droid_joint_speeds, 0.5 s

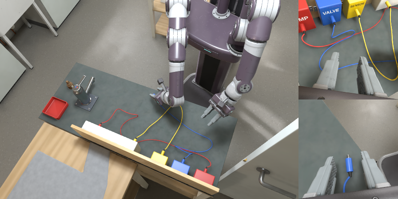R joints -37 60 43 35 149 -79 151, 429 -47 49, -10 -71 -70, -99 13 1, 45. L joints 28 -19 78 93 99 27 46, 435 278 190, 64 -17 -75, -25 -97 0, 34. Torso joints 804. Base. Camera 828 396 1163, -28 -36 -89, -66 75 -9

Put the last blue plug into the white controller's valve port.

[0.01, 0.10, -0.05, -0.06, 0.01, 0.00, 0.02, 0.72, 0.00, 0.00, 0.00, 0.00, 0.00, 0.00, 0.00, 0.64, 0.000, 0.000, 0.000, 0.000]
